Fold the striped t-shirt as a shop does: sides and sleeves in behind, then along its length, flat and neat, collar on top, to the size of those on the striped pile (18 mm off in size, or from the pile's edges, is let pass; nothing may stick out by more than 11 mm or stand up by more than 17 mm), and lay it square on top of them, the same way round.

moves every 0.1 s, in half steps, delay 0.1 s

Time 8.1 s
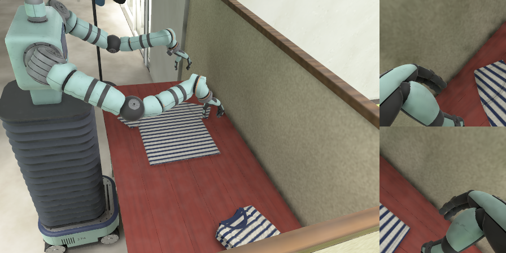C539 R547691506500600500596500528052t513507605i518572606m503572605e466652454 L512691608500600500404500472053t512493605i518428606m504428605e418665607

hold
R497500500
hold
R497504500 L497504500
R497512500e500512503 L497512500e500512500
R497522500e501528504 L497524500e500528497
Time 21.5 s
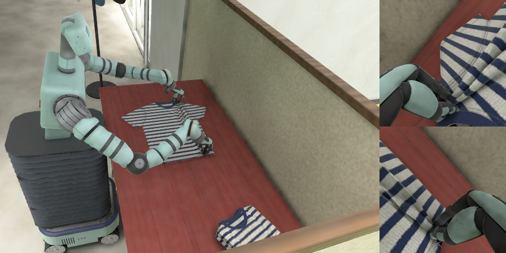C539 R548748506500600500596500529002t513528605i518542605m503543606e471719451 L512749608499600500404499472001t512473605i518459605m503458606e421716628

R499474499 L497474500m502517490
R497474500 L497474500
R497474500 L497474500
R499474499 L500474500
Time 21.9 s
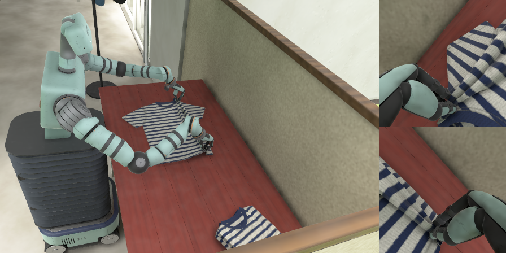C539 R548742506500600500596500529002t513528605i518542605m503543607e473717450 L512743608500600500404499472001t513473605i518459605m503459606e422714629

R499474499 L499474499
R499474499 L499474499
R497474500 L497474500
R497474500 L497474500
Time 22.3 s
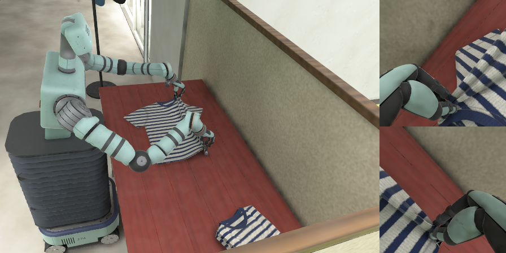C539 R548736506500600500596500529002t513528605i518542605m503543607e474715450 L512737608500600500404500472001t513473605i518459605m503459606e423711630

R499476499500502500500 L499476501501500499500
R499478499 L500478500
R499484499 L499484499
R499492499 L497490500
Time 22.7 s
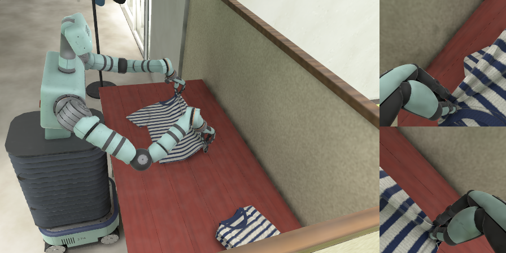C539 R548731506500600500596500528002t513528605i518542605m503543607e475712450 L512731608500600500404500472001t513473605i518459605m503459606e424709630

R497496500
hold
hold
hold
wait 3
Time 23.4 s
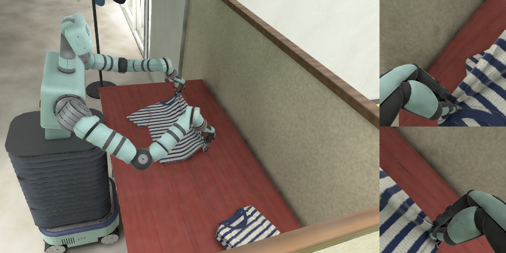C539 R548730506500600500596500528002t513528605i518542605m503543607e476712451 L512730608500600500404500472001t513473605i518459605m503459606e424708631

hold
L499500499
R499494499 L499494499
R499482499e497480503 L497482500e499480496
R497470500e493464504 L497470500e495466491
R494460500e490452507 L496460498e492456488
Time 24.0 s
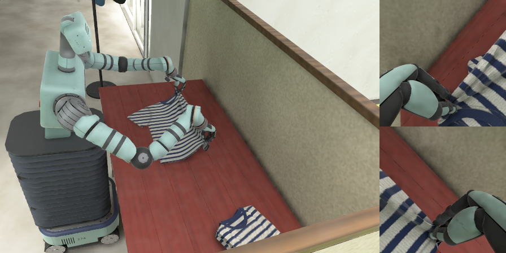C539 R548727506500600500596500528002t513528605i518542605m503543607e476710451 L512727608500600500404500472001t513473605i518459605m503459606e424707630

R496456498500500497500e490450507 L496456498e493454487
R499448499e491446508 L497448500e495450489
R500456500e493448510 L500456500500500497500e495452489
R500464500e491450508 L500464500e493456490
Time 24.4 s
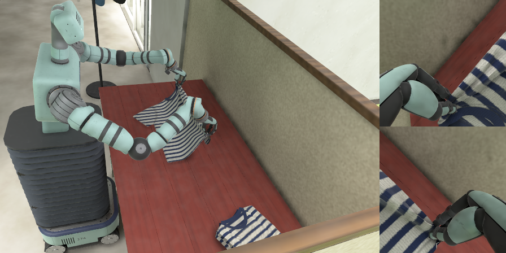C539 R548715506501600500596499528002t513528605i518542605m503543607e474699452 L512716608501600500404501472001t513473605i518459605m503459606e423696628

R497464500e491454508 L497464500500500500500e495456489
R497462500e491454508 L497462500e496456487
R499462499e491452508 L497462500e496456487
R497460500e493452510 L497460500e496454487
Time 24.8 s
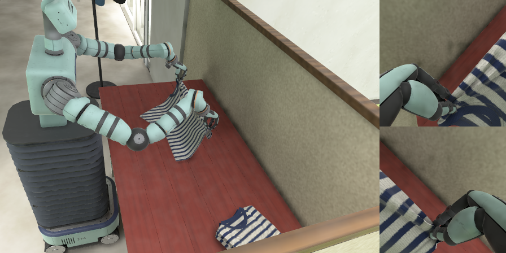C539 R548707506501600500596499528002t513528605i518542605m503543607e472688453 L512707608501600500404501472001t513473605i518459605m503459606e422686625

R497464500e491452508 L499464499e496456487
R499462499e493452507 L499462499e498454489
R499464499e494454508 L497462500e498456489
R497464500e493454510 L497464500e498458489
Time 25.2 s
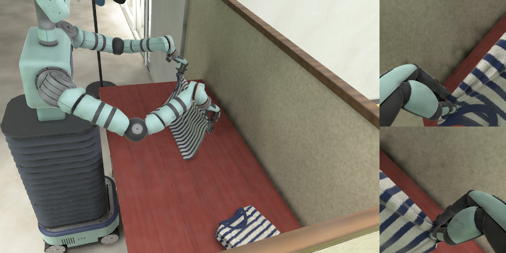C539 R548698506501600500596499528002t513528605i518542605m503543607e470677455 L512698608501600500404501472001t513473605i518459605m503459606e421676623

R497462500e493452510 L497462500e498456489
R499458499500500500500e495450510 L497458500e500454489
R497460500e495452510 L499460499e500456489
R497464500e495456510 L500464500e500458489
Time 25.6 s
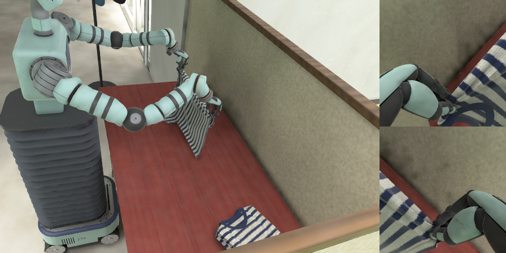C539 R548688506501600500596499528002t513528605i518542605m503543607e468666457 L512689608501600500404501472001t513473605i518459605m503459606e420666621

R499464499499500501500e495456510 L499464501e500458489
R499468499e495458510 L497468500e499462490
R497476500e494464508 L497476500500500500500e498466489
R497488500e493478507 L497488500e500480489
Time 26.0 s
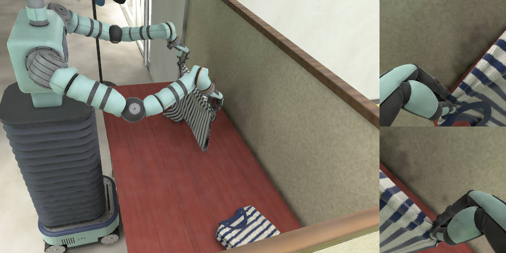C539 R548681506500600500596500528002t513528605i518542605m503543607e467657459 L512681608501600500404501472001t513473605i518459605m503459606e419657619

Re497494506 Le502494490
hold
L500498500500500500500
hold
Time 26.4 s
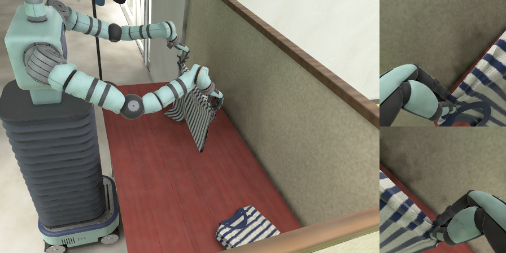C539 R548680506500600500596500528002t513528605i518542605m503543607e466654460 L512681608500600500404500472001t513473605i518459605m503459606e419655617

hold
L496498498
hold
hold
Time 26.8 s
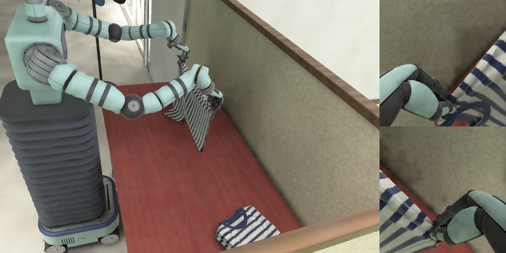C539 R548680506500600500596500528002t513528605i518542605m503543607e466654460 L512680608501600500404501472001t513473605i518459605m503459606e419655617

hold
R499494499501500499500 L499494501
R497488500 L499488501500500497500
R499478501503500494500 L500478503503500494500
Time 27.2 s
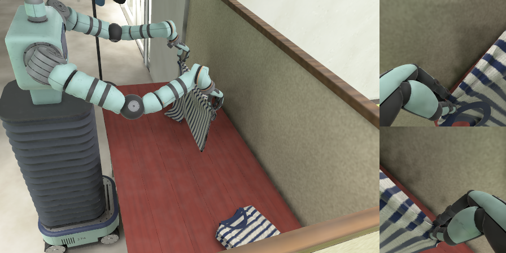C539 R548679506501600500596499528002t513528605i518542605m503543607e466654459 L512680608501600500404501472001t513473605i518459605m503459606e419654617

R500470503503500492500 L503470503503500492500
R501466501502500490500 L504464504502500490500
R501464501503500489500 L504464504502500490500
R500464503505500490500 L504464504505500490500
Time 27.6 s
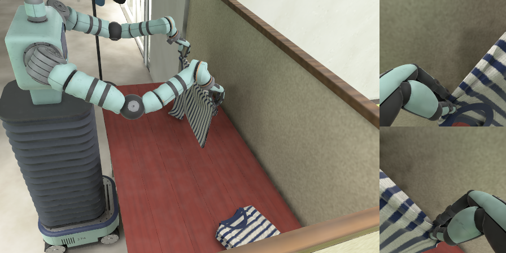C539 R549673507507600502596493528002t513528605i518542605m503543607e466653458 L514673609507600502404507472001t513473605i518459605m503459606e419653618

R500464503503500489500 L504464504505500490500
R501462501503500489500 L504464504502500490500t507455472
R501464501503500492500 L503462506503500489500
R500464503502500490500 L503462506503500489500
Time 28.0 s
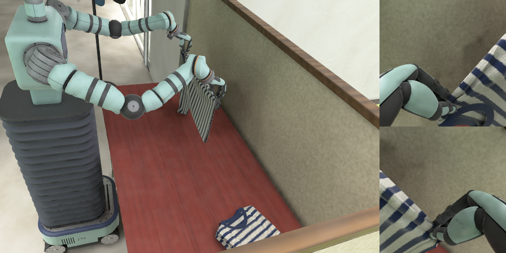C539 R550664508515599505595485528002t513528605i518542605m503543607e466652457 L515665610514599504405515472001t513473605i518459605m503458606e419651620

R499464501503500489500 L504464504502500490500
R499466501505500490500 L504466504502500490500
R501470501503500492500 L503470503503498492500
R500478500502500493500 L501478501504498493500
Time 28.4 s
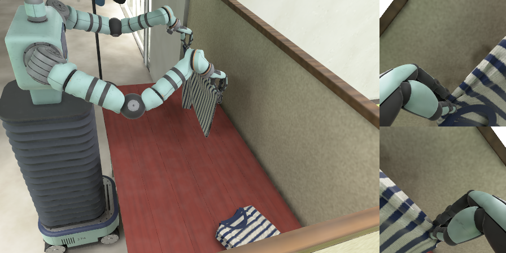C539 R550657508522597507593477527002t513528605i518542605m503544607e467651456 L517657611522597506407523472001t513473605i518459605m503458606e419648621

R499486501 L500486500502500496500
L499492501
R497498500
hold
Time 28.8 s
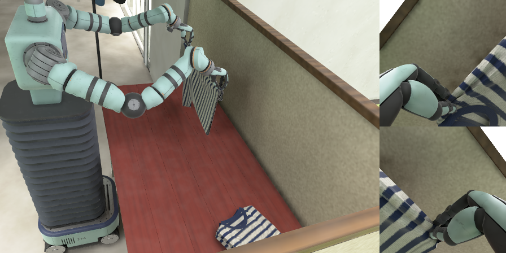C539 R551654509524597508593475527002t513529605i518542605m503544607e467650456 L517654612524597507407525472001t512473605i518459605m503458607e420647621

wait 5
R496504498 L496504498
R493508498500498497500 L493508498
R489516500 L490516498501500499500
R484524498 L484524498
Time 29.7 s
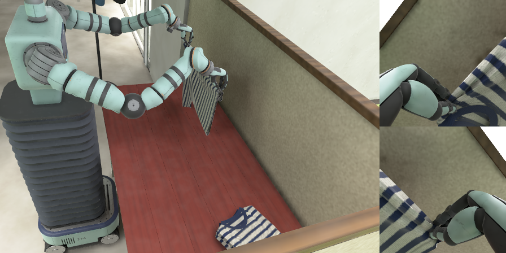C539 R550655509525597508593474528002t513529605i518542605m503544607e467651456 L517655612524597507407525472001t513473605i518459605m503458607e419648621

R479530495 L480532497
R475536494 L476536495499502499500
R471540492 L472540491
R469542491 L469542491
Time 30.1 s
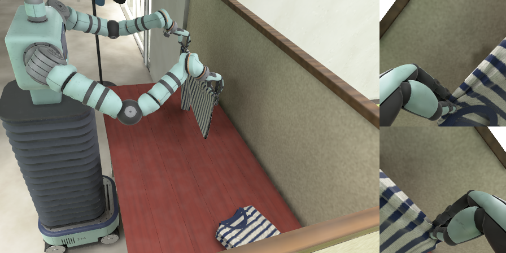C539 R546661508525596508592474528002t513529605i518542605m503544607e464657453 L513661611525597507407526473001t513473605i518459605m503458607e415653623

R468542489 L469542491
R468540489 L469540491
R466540490 L468540492
R466540490 L468540492
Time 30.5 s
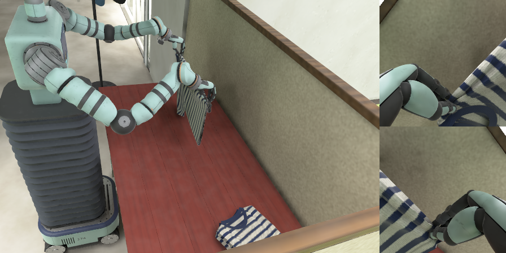C539 R540670506525596508592474528002t513529605i518542605m503544607e459664448 L507670609525596507407526473001t513472605i518459605m503458607e409660624

R465540489 L466540490
R465540489 L465540489
R464538488 L465538489
R462538489 L464538490
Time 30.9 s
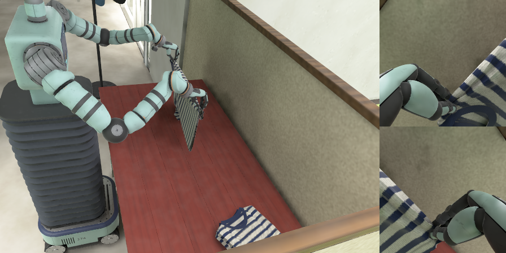C539 R532679504525596508592474528002t513529605i518542605m503544607e453671443 L500679607525596507407526473001t513472605i518459605m503458607e402667625

R462538489 L462538489
R461536487 L462536489e467518506
R461536487e468518475 L461536490
R459536489e468518475 L459536489
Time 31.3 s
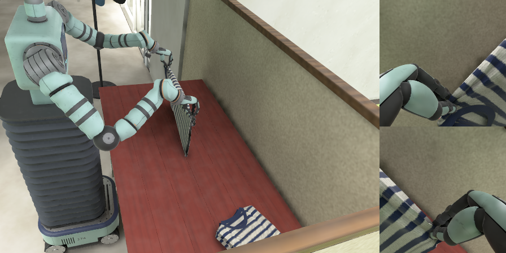C539 R524687501525596508592474528002t513529605i518542605m503544607e445677439 L492687604525596507407526473001t513472605i518458605m503458607e394672626

R458534487 L458534487
R457534486 L458532487
R457530486 L459530489
R461528487 L461528487
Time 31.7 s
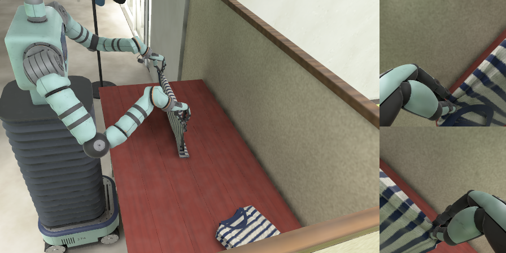C539 R515695499525596508592474528002t513529605i518542605m503544607e438681434 L483695602525596507407526473001t513472605i518458605m503458607e386677626

R466524490 L466522490
R473518492 L473518495
R482512492 L482512495
R489508497 L489508497
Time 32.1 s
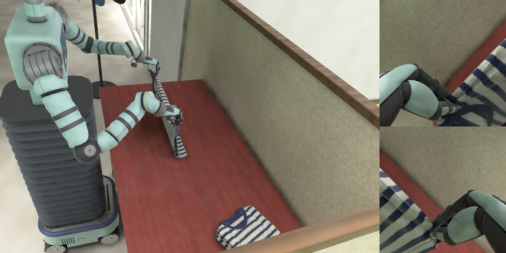C539 R508700496525596508592474528002t513529605i518542605m503544607e431684430 L476700600525596507407526473001t513472605i518458605m503458607e379680626

hold
L497502500
R499500499
hold
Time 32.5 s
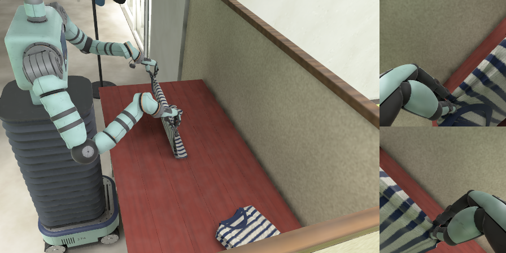C539 R506701496525597508592474528002t513529605i518542605m503544607e429684430 L474701599525597507407526473001t513472605i518458605m503458607e378680626

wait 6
R500502500 L500500500
R504502502 L504500502 B498500500
R508500503 L508502503 B495500500
R511500503 L511502503 B492500500
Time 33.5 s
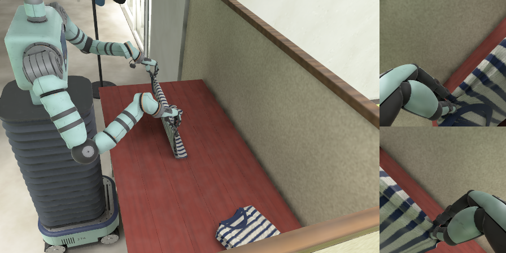C539 R507701496525597508592474528002t513529605i518542605m503544607e429684430 L475701600525597507407526473001t513472605i518458605m503458607e378680626

R514500503 L515500505 B490500500
R518500505 L518498505501500499500 B488500500
R524500508499500499500 L522500506 B487500500
R525502506 L524502508e521488502 B486500500
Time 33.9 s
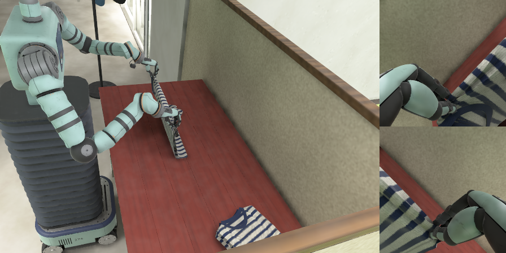C539 R507701496525597508592474528002t513529605i518542605m503544607e428684431 L475701600525596507407526473001t513472605i518458605m503458607e377679624

R525500506 L527500508 B485500500
R524500508 L524500508 B486500500
R521500508 L522500506 B487500500
R521502508 L522502506 B488500500
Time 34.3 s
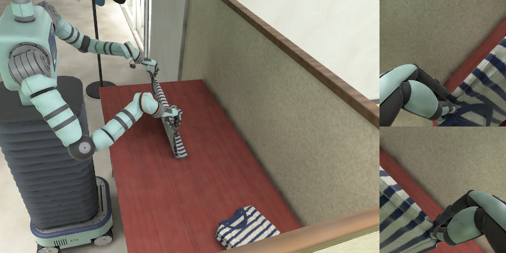C539 R506701496525597507592474528002t513529605i518542605m503544607e426682432 L475701600525596508407526473001t513472605i518458605m503458607e376677622

R518502505 L517502506 B490500500
R513500502 L513502505 B492500500
R510500502 L508500503 B495500500
hold
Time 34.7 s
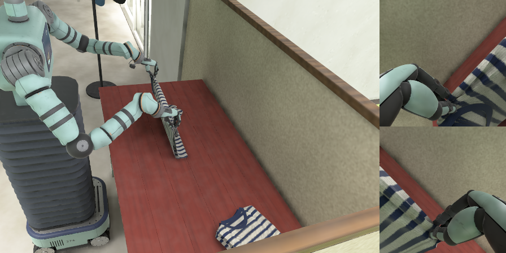C539 R506701496525597507592474528002t513529605i518542605m503544607e425681433 L475701599525596508407526473001t513472605i518458605m503458607e375676620

hold
hold
hold
hold
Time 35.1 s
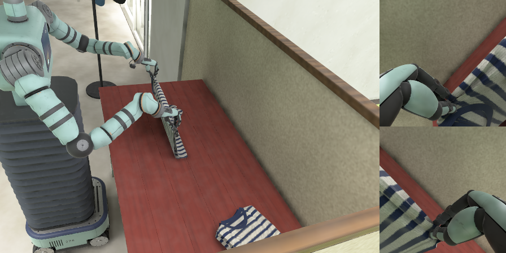C539 R507701496525596507592474528002t513529605i518542605m503544607e425681433 L475701600525596508407526473001t513472605i518458605m503458607e375676620

hold
hold
hold
hold
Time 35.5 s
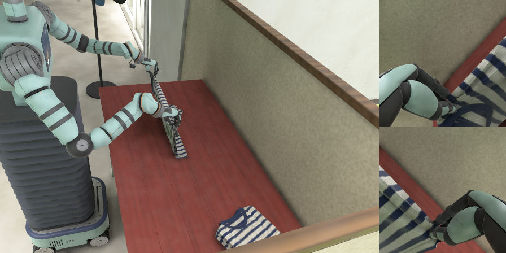C539 R507701496525596507592474528002t513529605i518542605m503544607e425681433 L475701600525596508407527473001t513472605i518458605m503458607e375676620

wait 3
R497502500 L496502498
R493502498 L493502498
R489504497 L489504497
R485504495 L486506497
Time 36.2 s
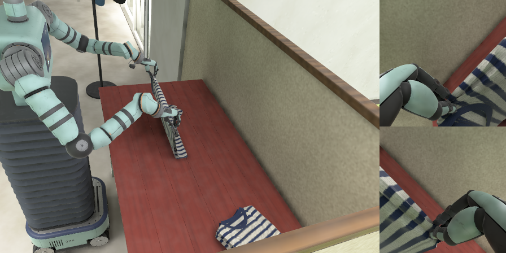C539 R506701496525596507592474528002t513529605i518542605m503544607e424681433 L474701599525596508407527473001t513472605i518458605m503458607e374676620

R480506494 L482508495
R478510494 L476510492
R472514493 L471512492
R468516492 L468514492
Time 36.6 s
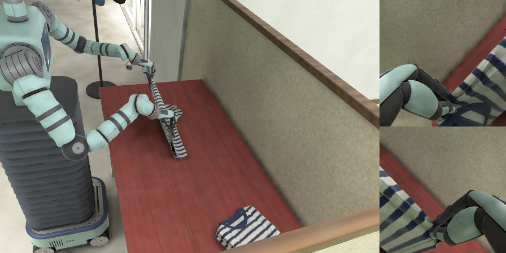C539 R502703495525596507592474528002t513529605i518542605m503544607e421682431 L470703598525596508407527473001t513472605i518458605m503458607e371678620

R466516490 L466516490
R465518489 L465518489
R465520489 L465520489
R466520490 L466520490
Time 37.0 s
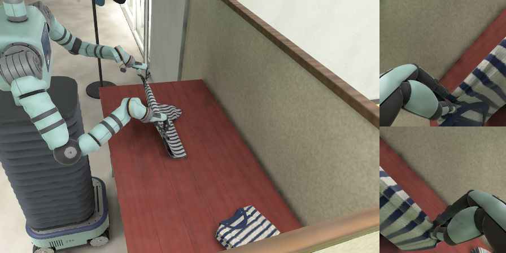C539 R494706493525596507592473528002t513529605i518542605m503544607e415685428 L463706596526596508407527473001t513472605i518458605m503458607e365681620

R466522490501502501500 L466522490499500501500
R466522490 L468522489
R466522490 L469522491e473506501
R469524491 L469524491e474504502
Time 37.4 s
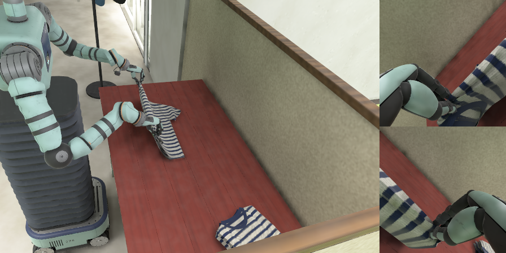C539 R487711491525597508593474527002t513529605i518542605m503544607e408687425 L455711594525597507407526473001t513472605i518458605m503458607e358683619

R471524492 L469526491
R471524492 L471524492
R469526491 L471524492
R471528492e474500486 L471528492
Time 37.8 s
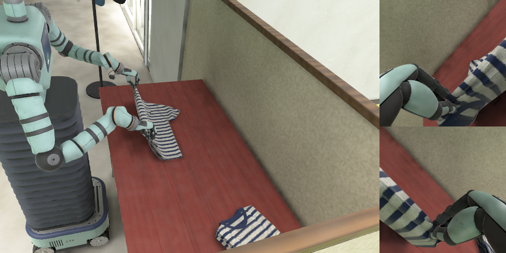C539 R480716489525597508593474527002t513529605i518542605m503544607e401689423 L449716592525597507407526473001t513472605i518458605m503458607e352684619

R472530491 L473530492
R475530491 L475530494
R473530492 L473532492
R473532492 L473532492
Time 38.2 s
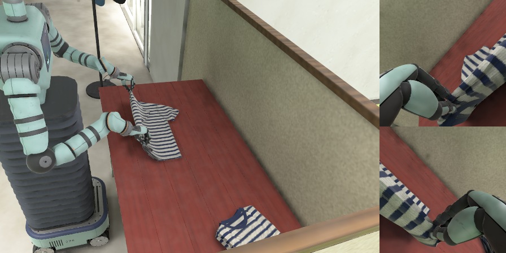C539 R474722487525597508593474527002t513529605i518542605m503544607e395689420 L443722590525597507407526473001t513472605i518458605m503458607e346686617

R473532492 L475530494
R475532494 L476532492
R476532492 L476532492e482502495
R476532492499500501500 L476532492e483502497
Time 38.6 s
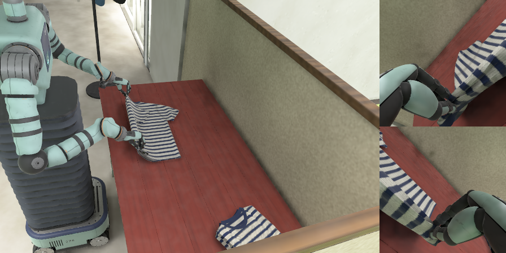C539 R469729485525597508593474527002t513529605i518542605m503544607e389690419 L437729588525597507407526473001t513472605i518458605m503458607e340687615

R476532492 L478532494500500503500
R476532492500500503500 L478532494
R476532492498500504500 L478532494500500503500
R478532494 L478532494498500504500
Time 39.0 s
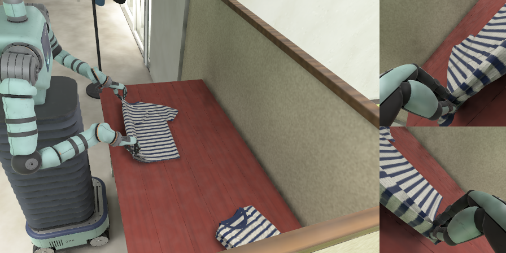C539 R463736484523597507593476527002t513529605i518542605m503544607e384691419 L432736587523597507407525473001t513472605i518458605m503458607e337688614

R479532495500500503500 L479532495
R479530495500500503500 L482530495499500501500
R482526495500500503500e492498497 L485526495500500503500
R485522495e496498496 L486522497500500503500
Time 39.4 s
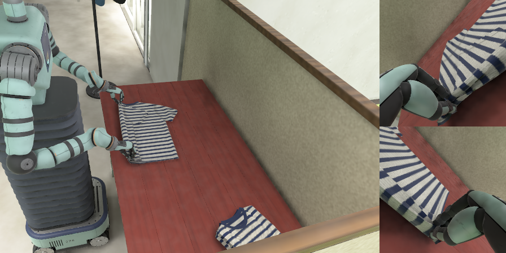C539 R459742482521597507594478528002t513529605i518542605m503544607e379691419 L428742586521598506406522473001t513472605i518458605m503458607e333689612

R490518495499500501500 L489518497
R492514497 L492516497
R493510498 L494512500
R497508500 L497506500
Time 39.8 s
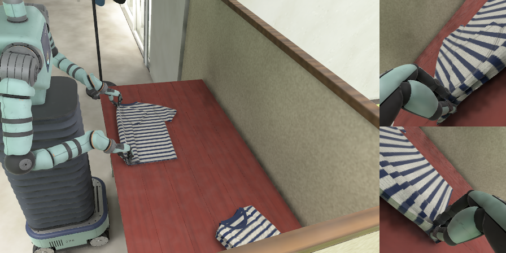C539 R456746482520598506594479528002t512529605i518542605m503544607e378691418 L426746585520598506406521473001t513472605i518458605m503458607e332689611

L499504499
hold
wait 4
R501504499
hold
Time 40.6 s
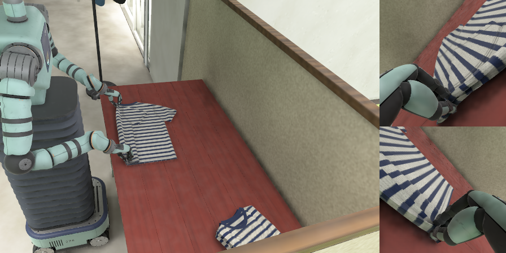C539 R456746482520598506594479528002t512529605i518542605m503544607e378691419 L425746585520598506406521473001t513472605i518458605m503458607e332689611

R500502500
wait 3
Rt507544473i496472482 Lt507456473i496528482
Rt504533483i498482490m501490493 L499502501t504466483i498518490m501508493
R499502499t501509496i500505500m501506497 Lt501490496i499497499m500492498
Rt500490500i500514500m501515499 Lt500510500i500482501m500482499
